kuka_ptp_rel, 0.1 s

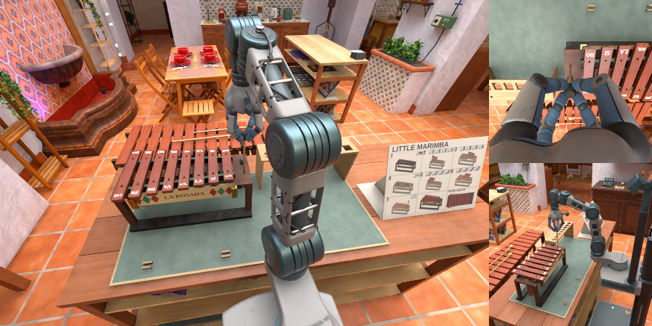R joints -4 -8 3 72 0 105 -32, 534 82 364, 0 0 -100, 71 71 0, 17, tips 0 -19 157, 18 0 156, 0 17 157, -18 0 157. Torso joints 585. Base. Head -8 43. Camera 22 152 723, 73 -10 -68, -14 -99 0

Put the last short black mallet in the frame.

PTP_REL {A1 0.19, A2 -0.28, A3 -1.08, A4 4.04, A5 0.01, A6 -2.94, A7 0.09}
GRIP(2.5)
